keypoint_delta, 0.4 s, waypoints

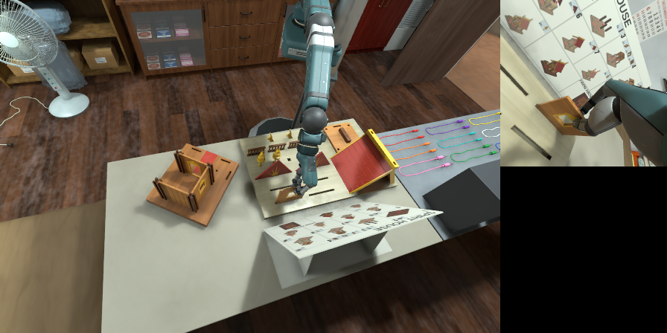R 208 670 355, -30 95 -8, 27 0 -96, 0, tips 15 35 124, 16 55 126, 6 44 74. Base. Camera 1588, 7 84 54, 100 -8 0

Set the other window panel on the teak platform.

R500497500500501500500501500t501507498i502492497m500500497
